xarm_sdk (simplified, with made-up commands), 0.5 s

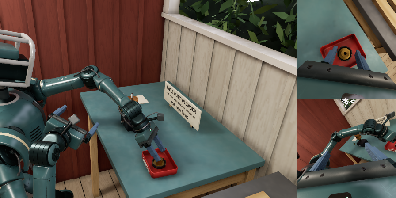R 297 -172 273, 41 91 -7, 83 -40 -38, 110. L 593 -135 64, 51 -31 -80, -52 -86 0, 55. Base. Camera 338 -958 748, 21 86 -46, 98 -21 5
right.set_servo_cartesian([297.4, -171.8, 273.2, -100.5, -67.5, -14.4])
right.set_gripper_position(850)
left.set_servo_cartesian([592.6, -135.4, 64.0, 179.8, -36.4, -31.0])
left.set_gripper_position(429)
base.move(0.0, 0.0, 0.0)

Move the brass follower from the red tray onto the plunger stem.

left.set_servo_cartesian([592.0, -134.2, 51.8, 179.8, -36.4, -30.9])
left.set_gripper_position(344)
